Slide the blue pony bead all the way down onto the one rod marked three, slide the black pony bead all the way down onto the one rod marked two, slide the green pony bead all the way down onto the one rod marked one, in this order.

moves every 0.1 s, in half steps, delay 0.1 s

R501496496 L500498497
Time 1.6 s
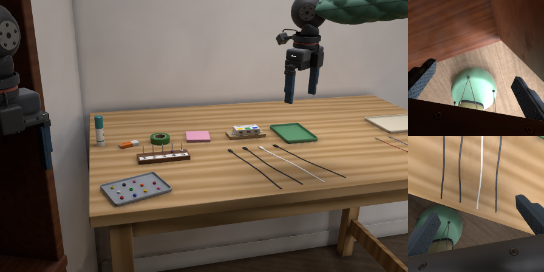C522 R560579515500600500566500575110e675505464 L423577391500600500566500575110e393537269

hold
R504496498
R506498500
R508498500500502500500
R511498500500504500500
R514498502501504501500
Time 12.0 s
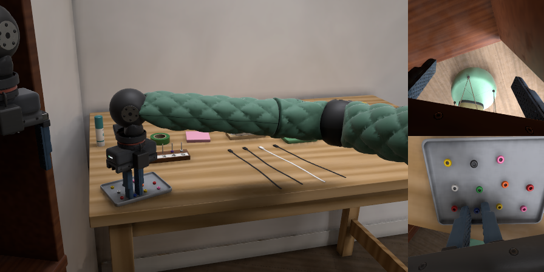C522 R455628470500600500571500570016e581584485 L423577391500600500566500575110e393537269

R501496499500500500491
hold
R501498499
hold
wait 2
R501498499500500500497
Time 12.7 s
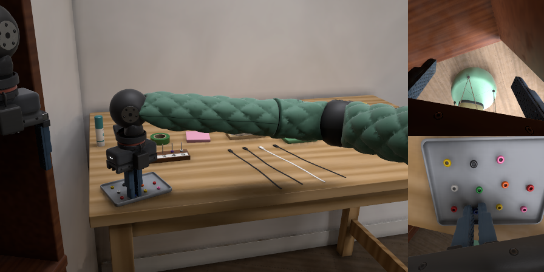C522 R455628470500600500571500570008e581584485 L423577391500600500566500575110e393537269

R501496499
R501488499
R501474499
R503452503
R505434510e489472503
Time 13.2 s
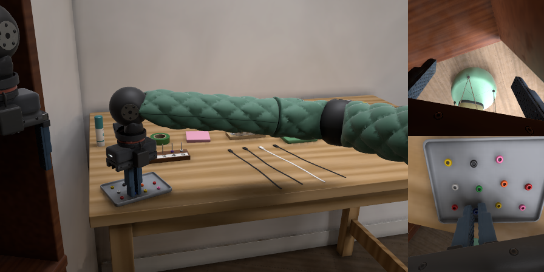C522 R455626470500600500571500570008e580583486 L423577391500600500566500575110e393537269

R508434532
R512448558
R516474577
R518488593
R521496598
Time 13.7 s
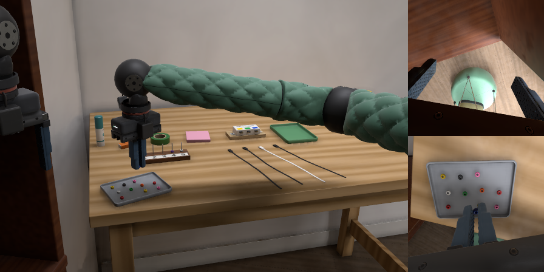C522 R457613482500600499571501570008e583576487 L423577391500600500566500575110e393537269

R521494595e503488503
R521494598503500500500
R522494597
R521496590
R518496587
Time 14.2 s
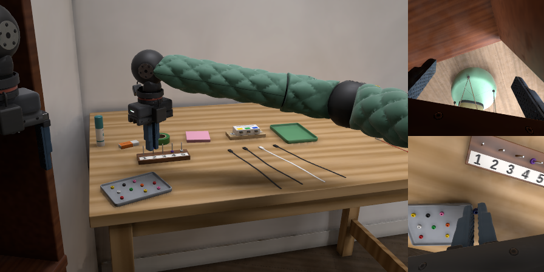C522 R463612509500600500571500570008e587573489 L423577391500600500566500575110e393537269

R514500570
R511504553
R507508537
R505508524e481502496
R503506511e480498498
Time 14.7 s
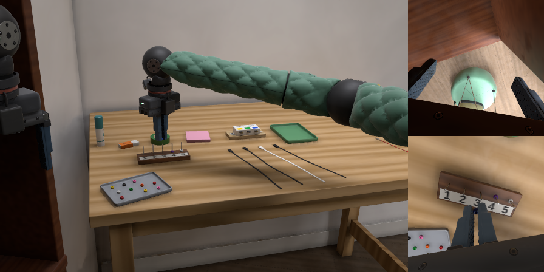C522 R466614527500600500571500570008e587572489 L423577391500600500566500575110e393537269

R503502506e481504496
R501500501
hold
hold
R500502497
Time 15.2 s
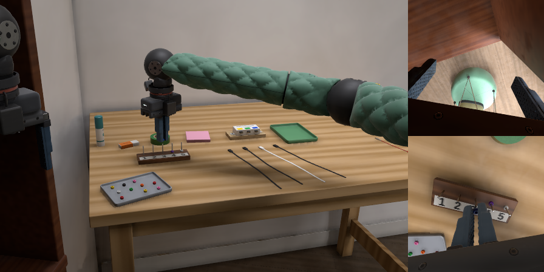C522 R466616529500600500571500570008e587572489 L423577391500600500566500575110e393537269

R500506497
R500506497
R500504497
R500504497
R501504496
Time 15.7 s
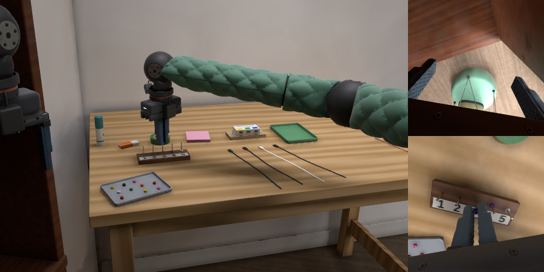C522 R466618529500600500571500570008e587573489 L423577391500600500566500575110e393537269

R501504496
R500506497
R500510497
R501516499
R501518499
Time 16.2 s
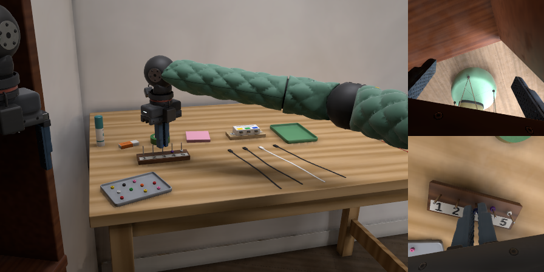C522 R466621529500600500571500570008e587574489 L423577391500600500566500575110e393537269

R501518499
R500514497
R500508497
hold
hold
